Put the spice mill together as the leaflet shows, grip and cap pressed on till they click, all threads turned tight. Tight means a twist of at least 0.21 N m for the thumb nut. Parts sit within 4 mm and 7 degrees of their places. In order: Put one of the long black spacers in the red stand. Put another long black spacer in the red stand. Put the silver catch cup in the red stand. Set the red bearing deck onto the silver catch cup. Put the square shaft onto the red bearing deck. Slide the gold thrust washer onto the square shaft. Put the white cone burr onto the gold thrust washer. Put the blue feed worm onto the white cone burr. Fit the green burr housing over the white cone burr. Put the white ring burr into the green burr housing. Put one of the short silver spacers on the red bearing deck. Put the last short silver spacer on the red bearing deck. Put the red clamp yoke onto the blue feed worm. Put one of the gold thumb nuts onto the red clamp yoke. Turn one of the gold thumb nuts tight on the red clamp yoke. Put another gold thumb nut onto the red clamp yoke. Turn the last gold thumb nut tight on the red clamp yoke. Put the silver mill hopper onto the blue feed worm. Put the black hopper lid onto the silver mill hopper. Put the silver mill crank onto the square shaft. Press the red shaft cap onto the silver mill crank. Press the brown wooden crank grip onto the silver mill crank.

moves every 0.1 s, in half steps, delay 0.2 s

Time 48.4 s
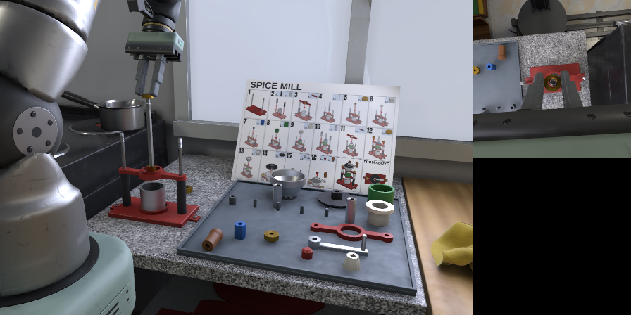C518 R455536464487589456404500530022e464450406

R500526500
R500538500
R500558500
R500574500
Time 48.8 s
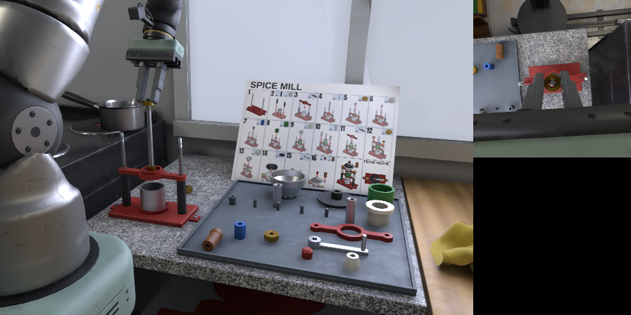C518 R455541464487589456404500530022e465452407

R500582502
R498584502
R500582500
R500574498
